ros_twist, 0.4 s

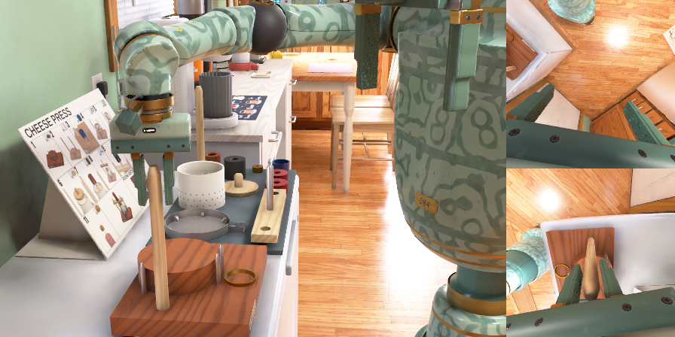R 606 -54 1057, 0 0 -100, 94 -35 0, 28. L 450 325 1269, 0 0 -100, -9 100 0, 110. Base. Camera 809 796 1375, -37 -88 -31, -92 39 -1

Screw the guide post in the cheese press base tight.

right_twist: {linear: {x: 0.001, y: 0.000, z: 0.000}, angular: {x: 0.00, y: 0.00, z: 1.27}}
right_gripper: {position: 0.028}
left_twist: {linear: {x: 0.000, y: 0.000, z: 0.000}, angular: {x: 0.00, y: 0.00, z: 0.00}}
left_gripper: {position: 0.110}
cmd_vel: {linear: {x: 0.000, y: 0.000}, angular: {z: 0.000}}
